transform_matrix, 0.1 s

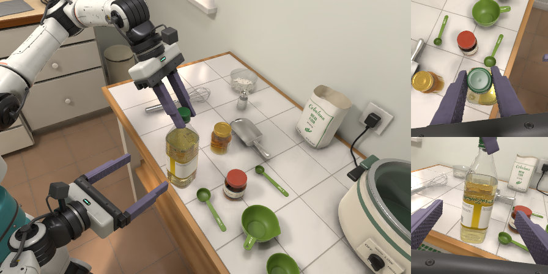R 393 239 172, 43 88 -20, 90 -44 0, 116. L 460 365 258, 50 -15 -85, -30 -95 0, 37. Camera 577 -125 721, -8 69 -72, 98 20 7
right matrix: 0.085 0.897 0.434 0.393 0.177 -0.443 0.879 0.239 0.980 0.002 -0.197 0.172; gripper: 0.116
left matrix: 0.813 -0.299 0.499 0.460 -0.257 -0.954 -0.154 0.365 0.522 -0.003 -0.853 0.258; gripper: 0.037

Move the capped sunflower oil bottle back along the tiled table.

right matrix: 0.086 0.897 0.435 0.393 0.177 -0.443 0.879 0.239 0.980 0.002 -0.197 0.172
left matrix: 0.818 -0.279 0.503 0.461 -0.239 -0.960 -0.144 0.365 0.524 -0.002 -0.852 0.257; gripper: 0.003
